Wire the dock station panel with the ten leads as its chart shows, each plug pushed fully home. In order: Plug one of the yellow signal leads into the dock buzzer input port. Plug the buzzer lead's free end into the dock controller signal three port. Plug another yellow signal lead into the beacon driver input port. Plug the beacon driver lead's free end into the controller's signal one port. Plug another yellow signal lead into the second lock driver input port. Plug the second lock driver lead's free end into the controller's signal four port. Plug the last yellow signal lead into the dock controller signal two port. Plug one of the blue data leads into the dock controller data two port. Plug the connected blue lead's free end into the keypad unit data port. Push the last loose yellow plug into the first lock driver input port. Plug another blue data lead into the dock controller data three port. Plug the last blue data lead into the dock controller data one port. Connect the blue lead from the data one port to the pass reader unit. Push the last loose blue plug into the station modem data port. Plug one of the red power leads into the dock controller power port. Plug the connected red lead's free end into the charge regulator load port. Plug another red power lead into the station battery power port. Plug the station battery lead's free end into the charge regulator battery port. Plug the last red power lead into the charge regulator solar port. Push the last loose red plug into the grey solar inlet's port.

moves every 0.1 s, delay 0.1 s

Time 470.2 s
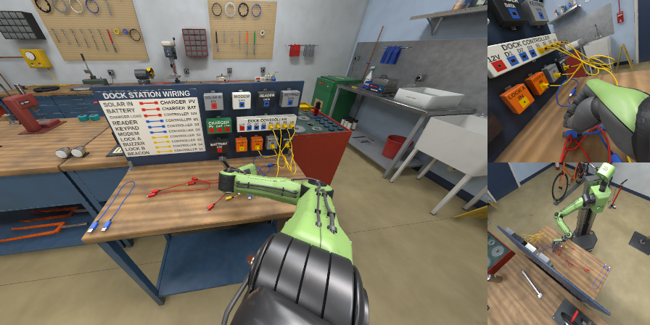C535 R499621406478558578595494531000t513542624i517554626m506543573r490540565e554594336 E440536

R501500499500500499500t503510496i502489496m500501499r500500499
R503501497499501498500t502502498i500498498r500500499
R506504496499501496500t502490500i499510500m501500500r500500501
R507507498498500495500t502483500i498516500m500500501
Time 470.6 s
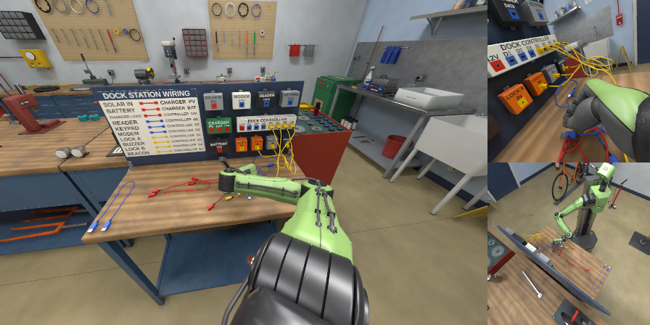C535 R500622405480559578595493530000t513541624i517553625m506544573r490540565e554594336 E440536

R507510501497500495500t501485501
R506512502496500495500i499509500
R505513502495499495500
R503514502495498496500
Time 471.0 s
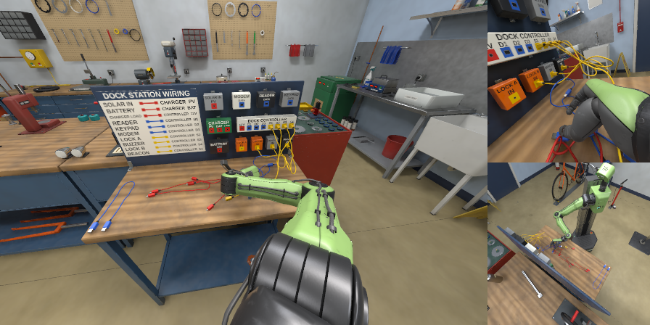C535 R504626405484565575594487531015t515526625i515568625m506544574r490540566e555595335 E440536

R502514502496498497500
R501514502497498500500
R500513502498499502500
R500512501
